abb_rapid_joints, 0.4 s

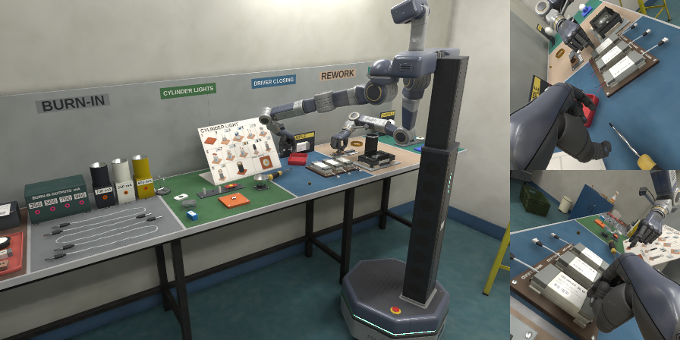R joints 41 16 -35 79 66 -92 -82, 422 -115 65, -4 34 -94, 19 93 33, 0, tips 21 44 80, 17 47 124, 6 43 74, -10 40 66, -22 39 60. L joints -8 74 93 24 -56 -99 -130, 582 149 116, -1 -3 -100, 35 94 -3, 37, tips 15 -11 124, 15 -83 125, 7 -44 74, -10 -40 66, -21 -39 60. Torso joints 662. Base. Camera -512 1675 733, 61 -71 -36, -76 -65 -3
T_ROB_R: MoveAbsJ [40.7,16.0,-35.0,79.3,65.6,-91.8,-81.5], vmax, fine, tool0;
T_ROB_R: g_MoveTo 0.0;
T_ROB_R: Set_thumb [21.4,44.3,80.1];
T_ROB_R: Set_index [17.3,47.1,124.3];
T_ROB_R: Set_middle [6.2,43.3,74.4];
T_ROB_R: Set_ring [-10.0,40.0,66.0];
T_ROB_R: Set_little [-22.4,39.0,59.6];
T_ROB_L: MoveAbsJ [-7.7,74.2,93.0,23.9,-56.0,-98.8,-129.9], vmax, fine, tool0;
T_ROB_L: g_MoveTo 37.2;
T_ROB_L: Set_thumb [15.3,-11.1,124.1];
T_ROB_L: Set_index [14.9,-82.7,125.1];
T_ROB_L: Set_middle [6.5,-43.8,74.0];
T_ROB_L: Set_ring [-9.6,-40.5,66.2];
T_ROB_L: Set_little [-21.5,-38.8,59.5];
Set_torso [661.8];
Set_base [0.0,0.0,0.0];

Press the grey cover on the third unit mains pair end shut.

T_ROB_R: MoveAbsJ [38.7,18.8,-34.6,71.5,67.2,-88.3,-86.0], vmax, fine, tool0;
T_ROB_R: Set_thumb [21.7,44.9,80.8];
T_ROB_R: Set_index [17.3,48.3,124.3];
T_ROB_R: Set_middle [6.2,43.3,74.3];
T_ROB_R: Set_ring [-10.0,40.0,65.9];
T_ROB_R: Set_little [-22.5,38.2,60.2];
T_ROB_L: MoveAbsJ [-7.5,74.1,93.0,23.6,-56.0,-98.7,-129.7], vmax, fine, tool0;
T_ROB_L: g_MoveTo 36.8;
T_ROB_L: Set_thumb [15.4,-11.2,124.1];
T_ROB_L: Set_index [14.9,-82.1,125.1];
T_ROB_L: Set_middle [6.5,-43.8,74.1];
T_ROB_L: Set_ring [-9.6,-40.5,66.3];
T_ROB_L: Set_little [-21.1,-39.3,59.1];
Set_base [0.0,-0.1,0.0];
